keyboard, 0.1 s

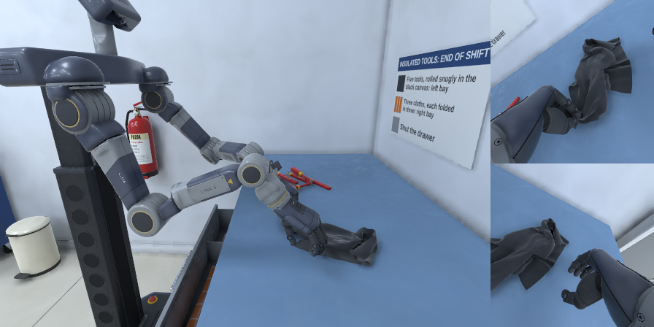R 135 395 571, 6 99 14, 94 0 -35, 36, tips 15 21 124, 21 72 126, 4 72 125, -13 73 122, -27 76 109. L 123 430 782, 0 100 -8, -100 0 -4, 0, tips 14 -42 124, 24 -49 125, 3 -51 125, -12 -47 122, -28 -49 109. Base. Camera 1282, -1 30 95, 100 4 0

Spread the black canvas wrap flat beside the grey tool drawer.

R> d1 f2 w4 L> d3 w8 e1
